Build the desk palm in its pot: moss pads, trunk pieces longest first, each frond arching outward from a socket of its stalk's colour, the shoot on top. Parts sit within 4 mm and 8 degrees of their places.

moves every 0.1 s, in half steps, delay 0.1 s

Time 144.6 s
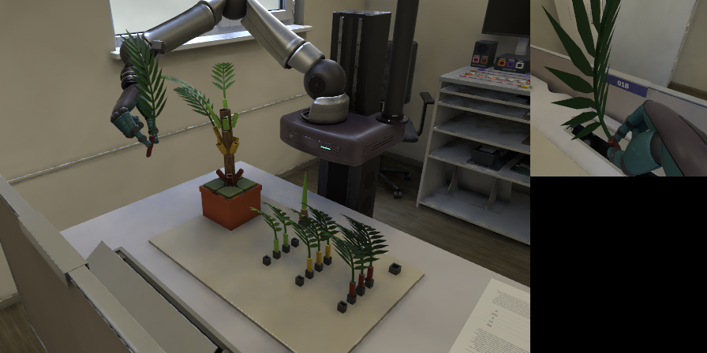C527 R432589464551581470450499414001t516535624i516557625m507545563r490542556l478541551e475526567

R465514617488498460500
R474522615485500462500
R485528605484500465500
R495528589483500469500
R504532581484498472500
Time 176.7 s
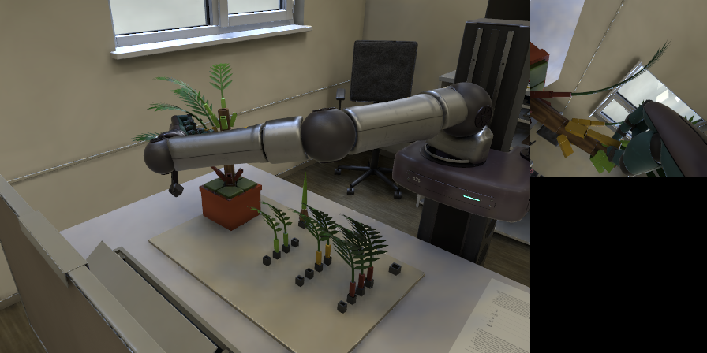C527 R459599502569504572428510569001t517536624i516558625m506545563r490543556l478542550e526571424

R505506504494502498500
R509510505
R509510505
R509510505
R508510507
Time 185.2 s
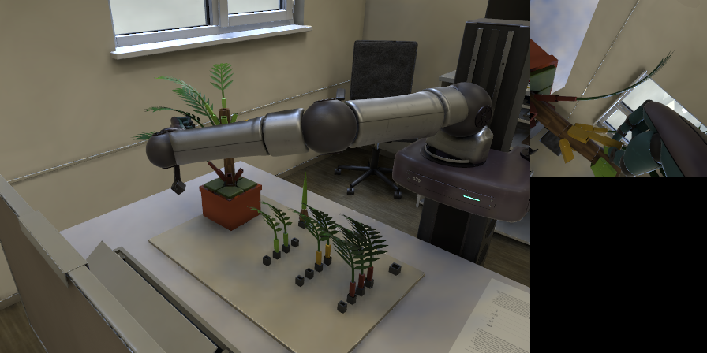C527 R458601504566507575426517565001t516536624i516558625m506545563r490543556l478542550e527568423

hold
hold
hold
hold
hold
R503500497497496501500
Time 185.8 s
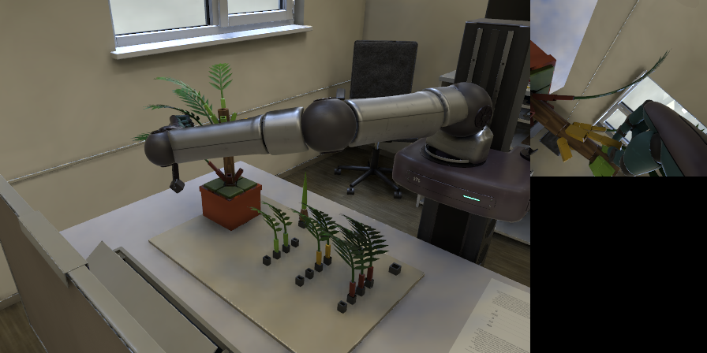C527 R458600503566507575426517565001t516536624i516558625m506545563r490543556l478542550e527568423

R505502497497496503500
R506506500
R508508502
R507510504
R507510504
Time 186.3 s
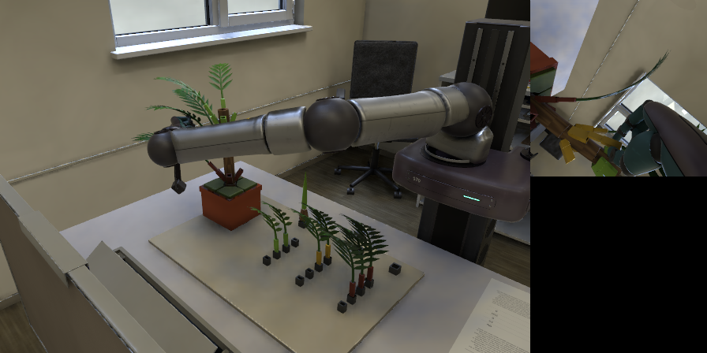C527 R459602503565509576424517563001t516536624i516558625m506545563r490543556l478542550e528567422

R509508505
R511506506
R513506506
R513506506
R513508504
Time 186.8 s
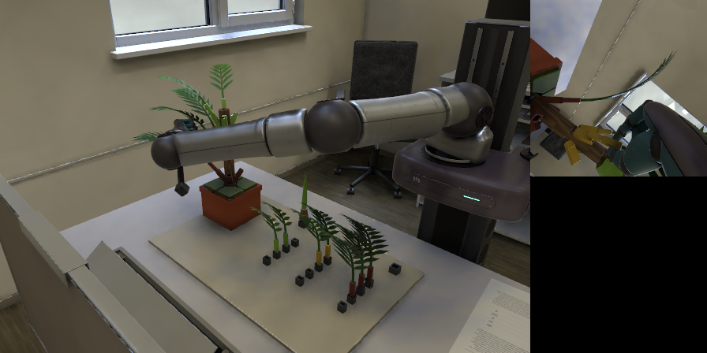C527 R460604504565508576424517563001t516536624i516558625m506545563r490543556l478542550e528567421

R511508504
R511508504
R511506506
hold
R504500501
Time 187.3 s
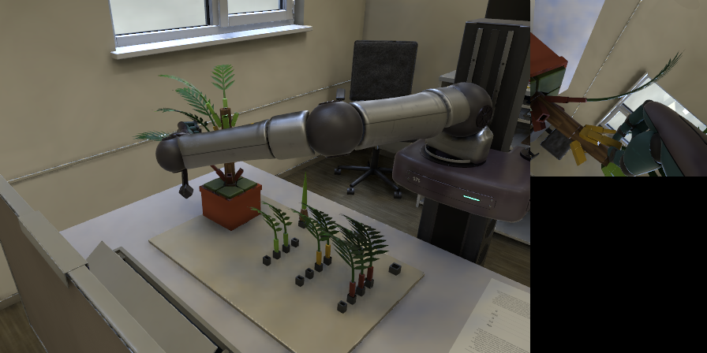C527 R462605505565508576424517563001t516536624i516558625m506545563r490543556l478542550e529568419

hold
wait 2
R501490498
R497482495
R494476494
R492476493
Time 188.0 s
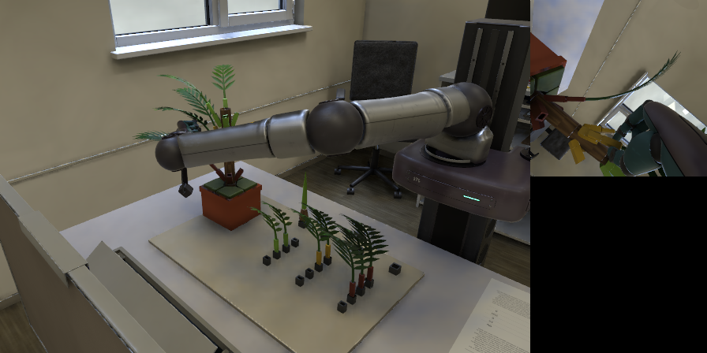C527 R461603504565508576424517563001t516536624i516558625m506545563r490543556l478542550e529567419

R492476493501498498500
R494478494
R499482497501496496500
R504486501503496497500
R506490506503496497500
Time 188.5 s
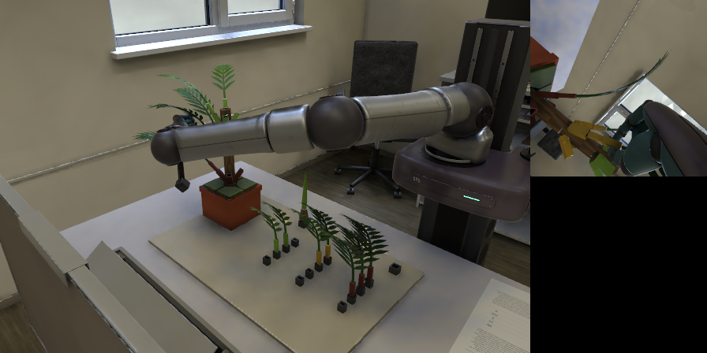C527 R460599503564507577423518562001t516536624i516558625m506545563r490543556l478542550e529565419

R508492509503496497500
R506494508
hold
hold
hold
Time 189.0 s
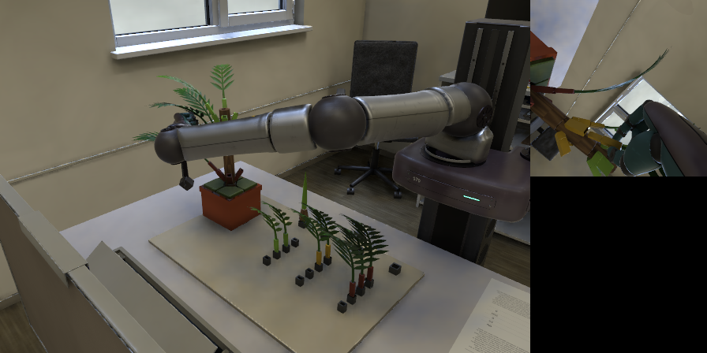C527 R460598505562505578423518561001t516536624i516558625m506545563r490543556l478542550e530565418

hold
R503500499497502503500
R501500498496504505500
R501500498495504509500
R501500498495504509500
R503502499
R506506502497502503500
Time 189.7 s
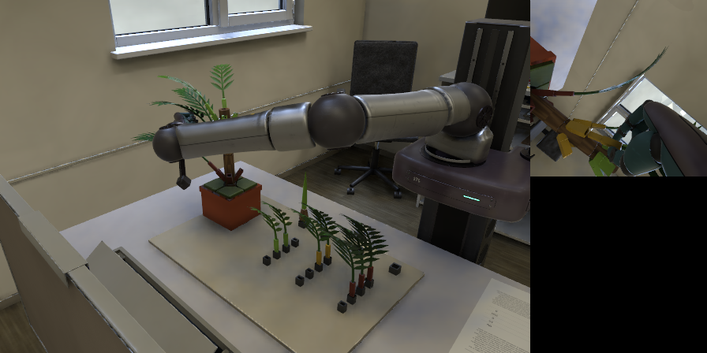C527 R460599504564509577423516562001t516536624i516558625m506545563r490543556l478542550e529564419

R507510504
R506510506
R507510504
R507510504
R507512504
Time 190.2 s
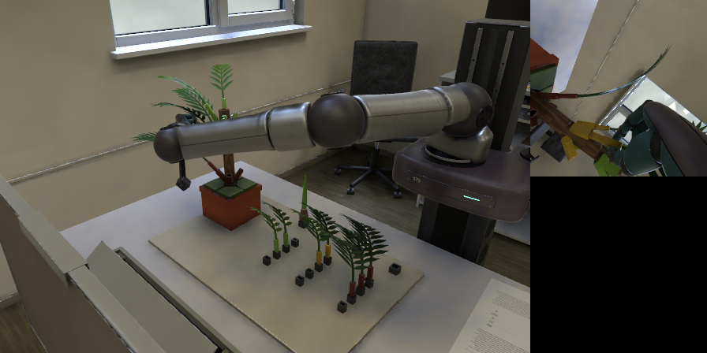C527 R461601505564511576424516562001t516536624i516558625m506545563r490543556l478542550e529565419

R507512504
R509510505
R509510505
R507510504
R507510504
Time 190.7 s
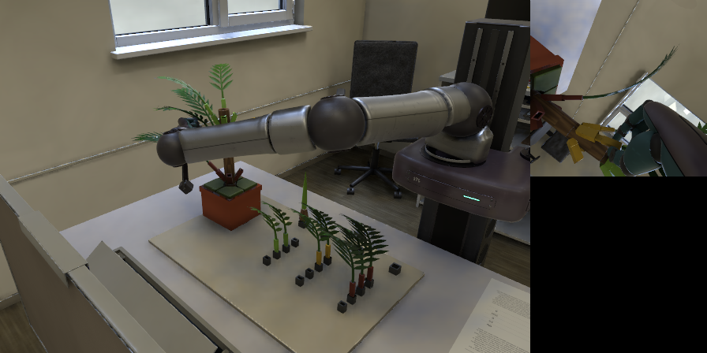C527 R462604505564511576424516562001t516536624i516558625m506545563r490543556l478542550e529566419

R505506504
hold
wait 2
Rt500505498i501495498
Rt501500500i500499500
Rt500498500i500502500
